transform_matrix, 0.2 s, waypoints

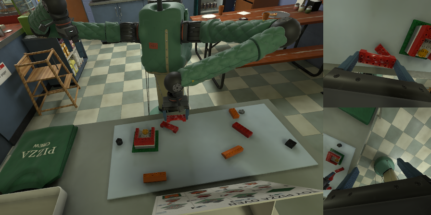R 577 -324 385, 0 0 -100, -52 -85 0, 110. L 689 182 102, -1 1 -100, 20 -98 -1, 94. Base. Camera 1290 279 715, -72 -20 -66, -20 98 -8
right matrix: 0.852 -0.523 0.001 0.577 -0.523 -0.852 0.003 -0.324 -0.001 -0.003 -1.000 0.385; gripper: 0.110
left matrix: 0.980 0.198 -0.008 0.689 0.198 -0.980 0.008 0.182 -0.007 -0.009 -1.000 0.102; gripper: 0.094
base: 0.000 0.000 0.000

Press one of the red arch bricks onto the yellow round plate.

right matrix: 0.852 -0.523 0.001 0.577 -0.523 -0.852 0.003 -0.324 0.000 -0.003 -1.000 0.385
left matrix: 0.980 0.199 -0.005 0.728 0.199 -0.980 0.005 0.089 -0.004 -0.006 -1.000 0.100; gripper: 0.085
base: 0.000 0.000 -0.001
